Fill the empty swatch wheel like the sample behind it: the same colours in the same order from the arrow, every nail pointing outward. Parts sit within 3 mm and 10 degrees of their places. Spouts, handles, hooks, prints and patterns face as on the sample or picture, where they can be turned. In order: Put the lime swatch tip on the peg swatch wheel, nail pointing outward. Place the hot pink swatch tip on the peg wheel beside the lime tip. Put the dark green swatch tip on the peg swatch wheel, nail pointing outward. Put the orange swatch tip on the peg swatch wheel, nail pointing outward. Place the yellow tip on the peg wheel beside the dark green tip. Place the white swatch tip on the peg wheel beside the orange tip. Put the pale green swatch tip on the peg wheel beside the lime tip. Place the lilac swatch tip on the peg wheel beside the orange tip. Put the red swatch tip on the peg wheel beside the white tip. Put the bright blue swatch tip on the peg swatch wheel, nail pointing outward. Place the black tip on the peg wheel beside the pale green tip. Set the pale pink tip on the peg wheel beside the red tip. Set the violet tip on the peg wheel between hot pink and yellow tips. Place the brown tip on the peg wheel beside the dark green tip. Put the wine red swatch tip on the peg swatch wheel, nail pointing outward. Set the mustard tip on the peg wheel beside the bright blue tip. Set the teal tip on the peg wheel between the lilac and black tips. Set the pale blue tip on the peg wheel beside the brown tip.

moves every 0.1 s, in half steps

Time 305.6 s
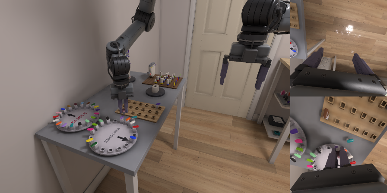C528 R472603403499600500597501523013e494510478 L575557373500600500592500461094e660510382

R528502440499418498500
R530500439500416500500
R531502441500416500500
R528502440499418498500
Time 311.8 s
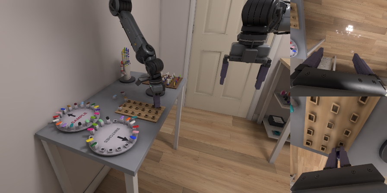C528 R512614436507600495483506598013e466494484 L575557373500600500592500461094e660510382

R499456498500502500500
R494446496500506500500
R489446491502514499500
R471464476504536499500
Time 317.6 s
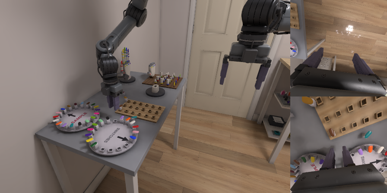C528 R458606422500600500585500448026e485504484 L575557373500600500592500461094e660510382

R529504575500466500500
R517502545499480498500
R506502519500490500500
R502502506
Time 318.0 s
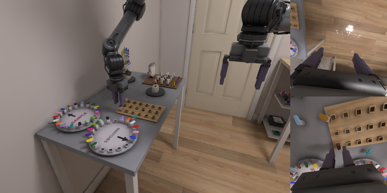C528 R462607430500600500592500461026e484497494 L575557373500600500592500461094e660510382

hold
hold
R500514500
R500528500
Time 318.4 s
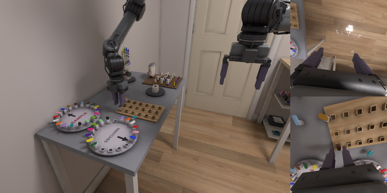C528 R462609431500600500592500460026e484498493 L575557373500600500592500461094e660510382

R500530500
R500526500500500500474
R499518498
R500508500
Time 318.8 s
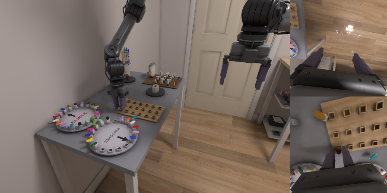C528 R462614430500600500592500461026e484500491 L575557373500600500592500461094e660510382

R500504500
hold
hold
hold
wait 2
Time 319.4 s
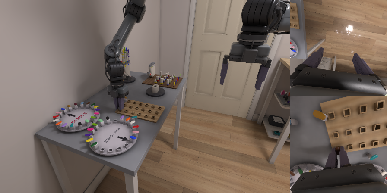C528 R462614430500600500592500460013e484500491 L575557373500600500592500461094e660510382

R500478500
R500456500
R499446498500506500500
R498446488500516500500e504494511
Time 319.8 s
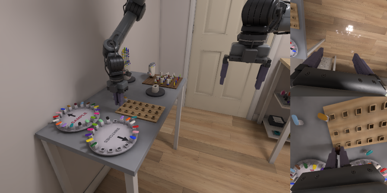C528 R462606430499600500591500459013e484497494 L575557373500600500592500461094e660510382

R498466469499534498500
R495490453499554498500
R497502440502572499500
R496502432502582499500
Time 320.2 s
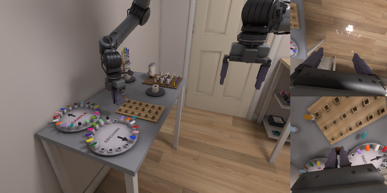C528 R461602421500600500568500427013e491505487 L575557373500600500592500461094e660510382

R495500428500584500500
R495500428501586502500
R495502430501586502500
R495502430500584500500
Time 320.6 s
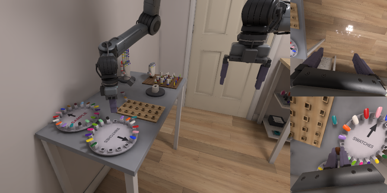C528 R460602404500600500508500400013e504515470 L575557373500600500592500461094e660510382

R494500430500584500500
R493500429501584502500
R494502430501584502500
R494502430501584502500
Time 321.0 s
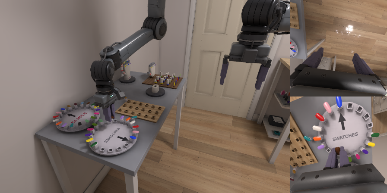C528 R458603389501600500445501416013e509518456 L575557373500600500592500461094e660510382

R495502430501584502500
R495502428499584503500
R493502429499586503500e490498438
R494502430500584500500e487496435
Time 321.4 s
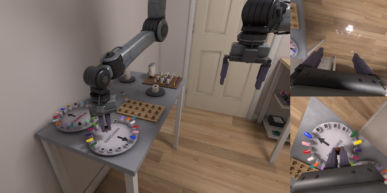C528 R457603373500600500405500468013e508519442 L575557373500600500592500461094e660510382

R495502434500580500500
R495502441500572500500
R496502457501552502500
R498502475501530502500
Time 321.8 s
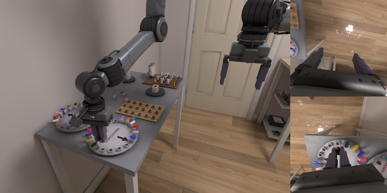C528 R456604360500600500402500521013e506517428 L575557373500600500592500461094e660510382

R499502490500514500500
R499500498
hold
hold
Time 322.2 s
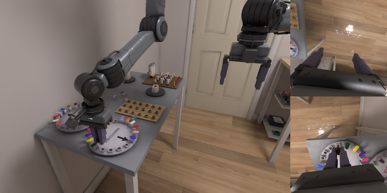C528 R456604359500600500404500527013e506517426 L575557373500600500592500461094e660510382

R502512499
R502522499
R502526499
R500526500
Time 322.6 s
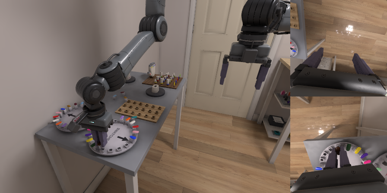C528 R456608359500600500404500527013e505516424 L575557373500600500592500461094e660510382

R498522501
R498518501
R500516500
R500514500
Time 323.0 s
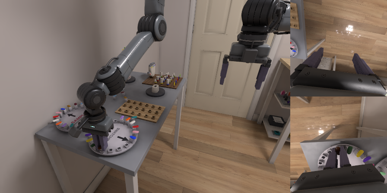C528 R456612359500600500404500527013e504516422 L575557373500600500592500461094e660510382

R500510500
hold
hold
R500504500501500502510
R500500500501500502506
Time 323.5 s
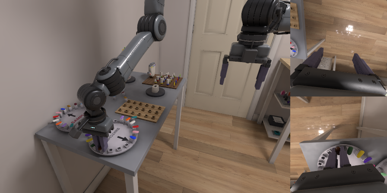C528 R456613359500600500404500527013e504516422 L575557373500600500592500461094e660510382

hold
hold
hold
hold
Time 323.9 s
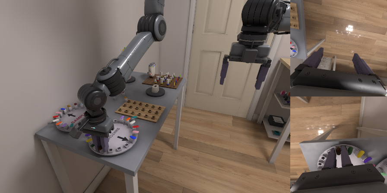C528 R456613358500600500404500527019e504516422 L575557373500600500592500461094e660510382

hold
R500478500
R501460502500498500507
R501464510500494500500
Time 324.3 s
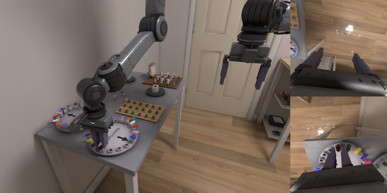C528 R456607359500600500403500526019e506516424 L575557373500600500592500461094e660510382

R500476525500488500500
R501488554499474498500e512512561
R501498586499458498500e520512584
R503502615500444500500
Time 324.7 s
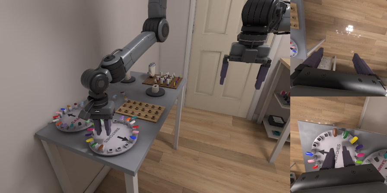C528 R456605374500600500400500501026e509519437 L575557373500600500592500461094e660510382

R505502627500436500500
R504502632500434500500
R505502633500434500500
R504504632500436500500e531482580
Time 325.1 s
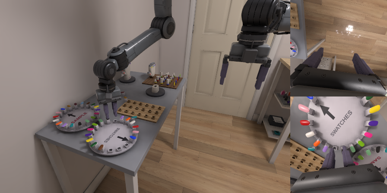C528 R458605403500600500413499451026e518518458 L575557373500600500592500461094e660510382

R504504632500434500500e522480577
R502502632500434500500e517476575
R504502632502434499500e506472576
R504504632502434499500e494466584
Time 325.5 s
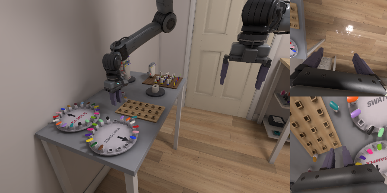C528 R459605433499600500448500414026e522512476 L575557373500600500592500461094e660510382

R504504632499434498500e484458592
R504504632499436498500e477448594
R505504629500436500500
R505504623500438500500
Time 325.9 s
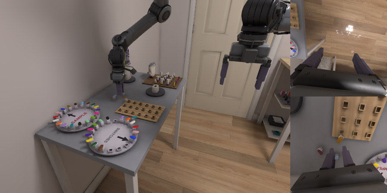C528 R460606462500600500497500400026e518500497 L575557373500600500592500461094e660510382

R503504611500444500500
R501502580500460500500
R502502550500476500500
R501502521500490500500
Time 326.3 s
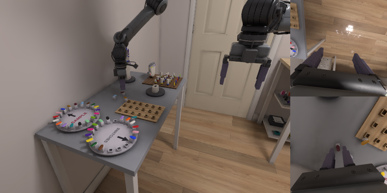C528 R460607478500600500523500403026e514491508 L575557373500600500592500461094e660510382

R500500506
hold
hold
R499520498500502500500
R499538498500504500500
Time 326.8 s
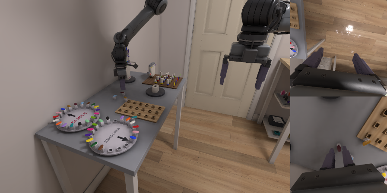C528 R460609478500600500523500403026e513491507 L575557373500600500592500461094e660510382

R499540498500504500500
R500534500500502500474
R500524500
R500512500
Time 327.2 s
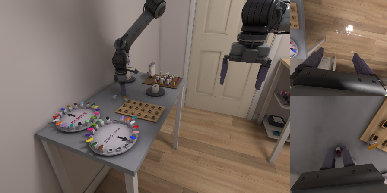C528 R460616478500600500521500402026e511495504 L575557373500600500592500461094e660510382

R500504500
hold
hold
R500480500
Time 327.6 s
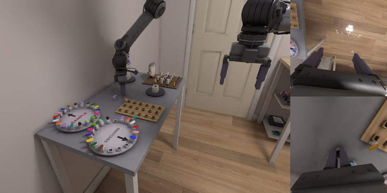C528 R460617478500600500521500402013e511495503 L575557373500600500592500461094e660510382

R499458498
R500444494500496500500
R503442478500490500500
R505456446500478500500
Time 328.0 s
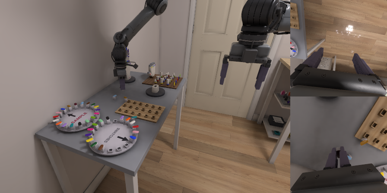C528 R460605475499600500525500403013e514491508 L575557373500600500592500461094e660510382

R509474413499464498500
R511488387499452498500
R511496374500446500500
R513502369500444500500
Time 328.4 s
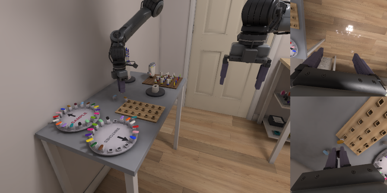C528 R463602452500600500556500417013e507494504 L575557373500600500592500461094e660510382

R512502367500442500500
R513502369500442500500
R513502369500444500500
R513502369500444500500
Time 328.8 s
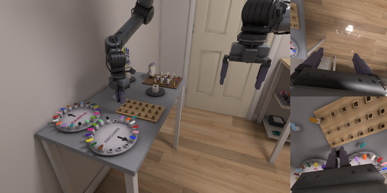C528 R465602423500600500586500450013e494503490 L575557373500600500592500461094e660510382

R513500369500444500500
R513502369499444498500
R513502369499444498500
R512502367500444500500
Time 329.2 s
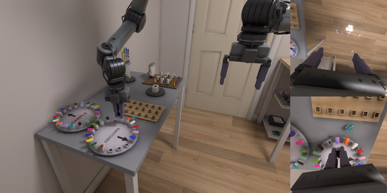C528 R468603393500600500600500491013e483511467 L575557373500600500592500461094e660510382

R513504369500444500500
R512502378500446500500
R510502391500452500500
R509502419500466500500
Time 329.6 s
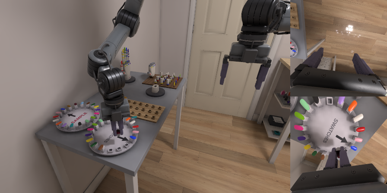C528 R471604366500600501595500532013e477512441 L575557373500600500592500461094e660510382

R504500450498480501500
R502500480
R501500496500498500500
hold
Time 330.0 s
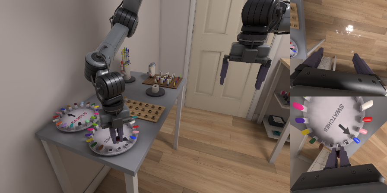C528 R471604359500600500591500541013e477511434 L575557373500600500592500461094e660510382

hold
R502512499
R502524499
R502526499
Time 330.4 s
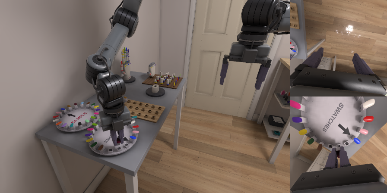C528 R472606359500600500591500541013e477511433 L575557373500600500592500461094e660510382

R500524500
R500522500
R500518500
R500516500
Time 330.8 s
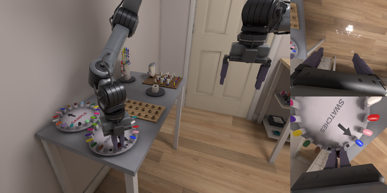C528 R472611359500600500591500541013e477511432 L575557373500600500592500461094e660510382

R498514501
hold
R500506500
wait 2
R500504500500500500510
R500500500500500500506
hold
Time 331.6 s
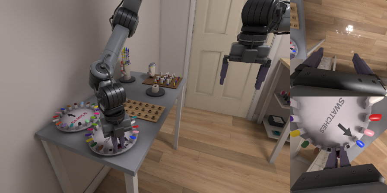C528 R472612359500600500591500541013e477511431 L575557373500600500592500461094e660510382

hold
hold
hold
hold
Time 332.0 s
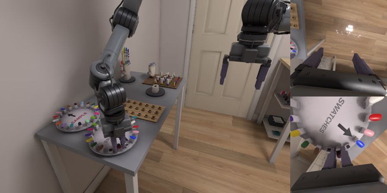C528 R472612359500600500591500541019e477511431 L575557373500600500592500461094e660510382

R500478500
R500460500500500500507
R497464509
R499478523500498500500
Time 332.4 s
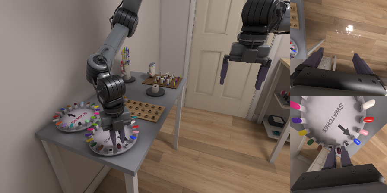C528 R471605360500600500591500542023e477511434 L575557373500600500592500461094e660510382

R498490551
R495500580500498500500
R494502603500496500500
R494502614499494498500
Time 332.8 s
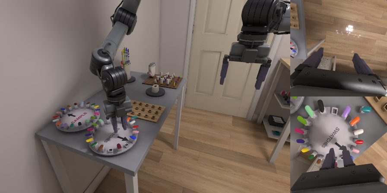C528 R471605379500600500590500544026e474510450 L575557373500600500592500461094e660510382

R493502618499494498500
R494502620500496500500
R494504620500496500500
R494504620500496500500
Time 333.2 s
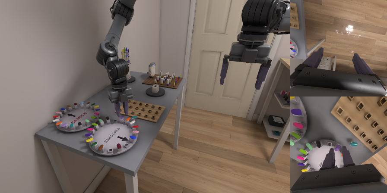C528 R469605406500600500588500547026e469502474 L575557373500600500592500461094e660510382

R494502620500496500500
R494504620500494500500
R493504618500494500500
R495504618500496500500
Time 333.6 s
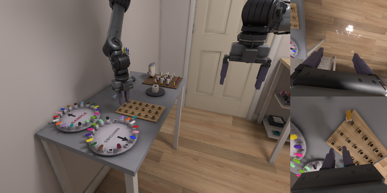C528 R468606433500600500586500551026e465488491 L575557373500600500592500461094e660510382

R493504612500496500500
R493504599500496500500
R494502571
R498502545500498500500
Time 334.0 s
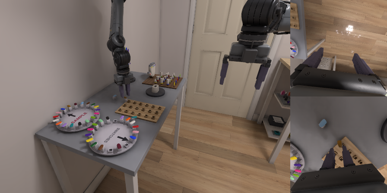C528 R467607453500600500585500553026e462476499 L575557373500600500592500461094e660510382

R500502519
hold
R500500500
R500500500
R500502500
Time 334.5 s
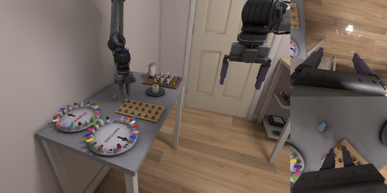C528 R467607454500600500585500553026e462475500 L575557373500600500592500461094e660510382

R502514499500496500500
R502528499500494500500
R502532499500496500500
R500526500500498500474
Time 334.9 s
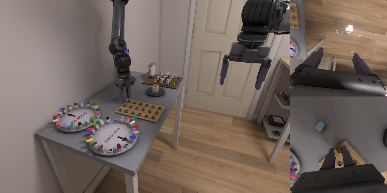C528 R467612454500600500583500556026e464479499 L575557373500600500592500461094e660510382

R500518500
R500510500
hold
hold
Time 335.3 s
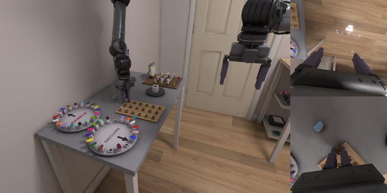C528 R467614454500600500583500556013e465481498 L575557373500600500592500461094e660510382

hold
hold
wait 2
R500478500
R500456500
